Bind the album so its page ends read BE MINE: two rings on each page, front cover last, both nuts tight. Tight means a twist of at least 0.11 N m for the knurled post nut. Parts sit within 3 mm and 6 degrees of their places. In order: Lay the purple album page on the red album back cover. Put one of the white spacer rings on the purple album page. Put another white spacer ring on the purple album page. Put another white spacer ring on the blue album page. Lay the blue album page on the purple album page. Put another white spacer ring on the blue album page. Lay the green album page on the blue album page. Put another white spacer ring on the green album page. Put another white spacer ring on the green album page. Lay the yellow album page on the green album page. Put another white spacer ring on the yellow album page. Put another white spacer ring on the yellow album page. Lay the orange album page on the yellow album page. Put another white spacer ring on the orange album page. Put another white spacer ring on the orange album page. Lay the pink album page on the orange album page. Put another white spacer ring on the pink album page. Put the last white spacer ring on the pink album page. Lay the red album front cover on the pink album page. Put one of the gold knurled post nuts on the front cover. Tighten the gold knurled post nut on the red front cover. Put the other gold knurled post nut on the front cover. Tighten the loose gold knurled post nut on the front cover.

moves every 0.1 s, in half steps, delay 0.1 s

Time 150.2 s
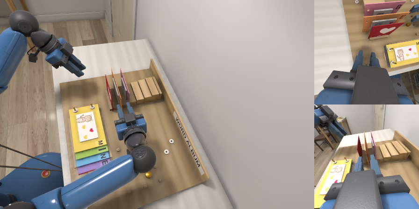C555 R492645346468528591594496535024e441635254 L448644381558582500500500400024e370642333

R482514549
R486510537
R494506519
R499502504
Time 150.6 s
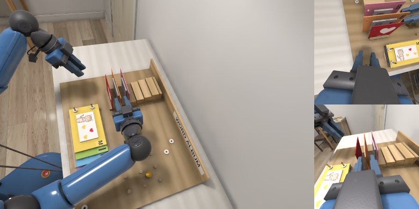C555 R488648356468528590594496535024e442634257 L448644381558582500500500400024e370642333

hold
R498498499500500500476
hold
R500500500
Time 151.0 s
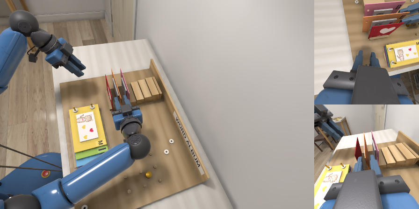C555 R488648356468528591594496535024e441634257 L448644381558582500500500400024e370642333

hold
hold
hold
hold
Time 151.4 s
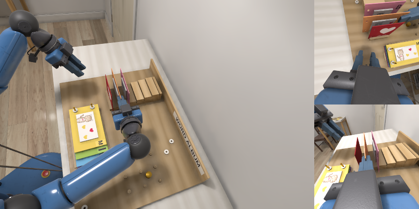C555 R488648356468528591594496535001e442634257 L448644381558582500500500400024e370642333

hold
R498470499
R498440499
R496420499
R494408498
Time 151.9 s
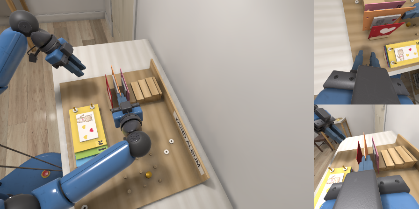C555 R488640356468528590594496535001e442634257 L448644381558582500500500400024e370642333

R494404498499500502500
R496412494498500506500
R495442484491502522500
R494472473483504539500
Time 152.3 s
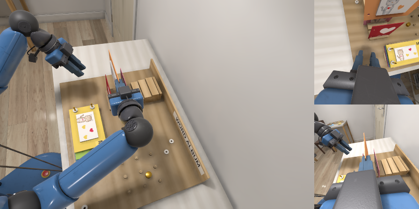C555 R487620355467528590594500534001e445632259 L448644381558582500500500400024e370642333

R493494468480506544500
R494508467479506546500
R494514467478504548500
R493514468476504547500
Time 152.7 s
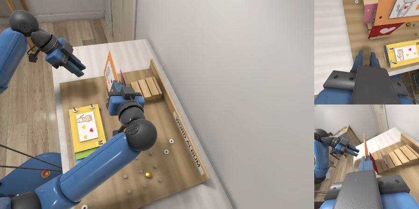C555 R485620347461530587589537527001e446633257 L448644381558582500500500400024e370642333

R493514468476504547500
R492514466478504548500
R492514466479506546500
R490518467477506545500
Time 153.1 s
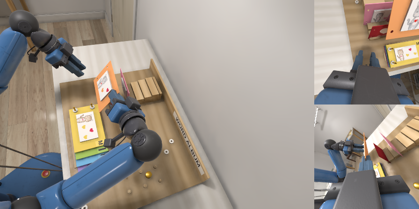C555 R484623340453529583569571514001e446633254 L448644381558582500500500400024e370642333

R485522468477504545500
R484526465479504546500
R478534465478506548500
R467544464477506545500
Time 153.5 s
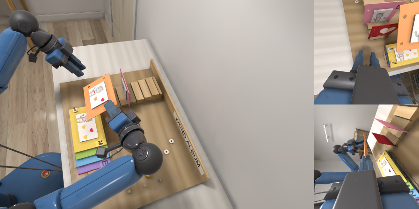C555 R481628332446526580540592498001e442635251 L448644381558582500500500400024e370642333

R457556465480504542500
R451568469482504536500
R463564478488502525500
R481550488494500513500
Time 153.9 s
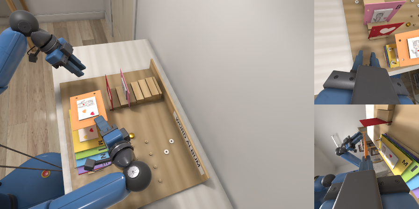C555 R471642325442521579511598482001e432639245 L448644381558582500500500400024e370642333

R493528496
hold
R500500500500500500500
hold
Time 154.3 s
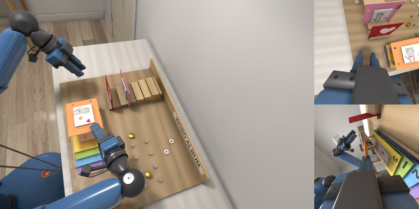C555 R470647324441520579507598481001e431639245 L448644381558582500500500400024e370642333

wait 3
R500504500
R500510500500502500500
R501512498
R501510498
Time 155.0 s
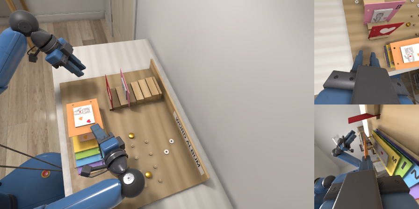C555 R470648324442520579507598481001e431640245 L448644381558582500500500400024e370642333

R500512500
R500518500
R500524500
R500526500
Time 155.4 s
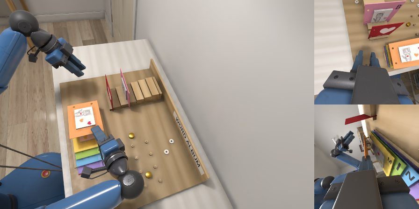C555 R470652324442520579507598481001e431640245 L448644381558582500500500400024e370642333

R500518500
hold
hold
hold
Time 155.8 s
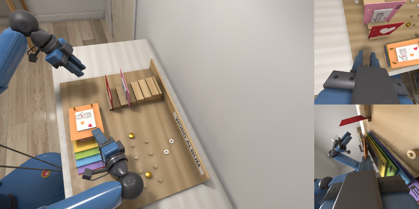C555 R470655324442520579507598481001e431640245 L448644381558582500500500400024e370642333

hold
R498500499500500500540
hold
hold
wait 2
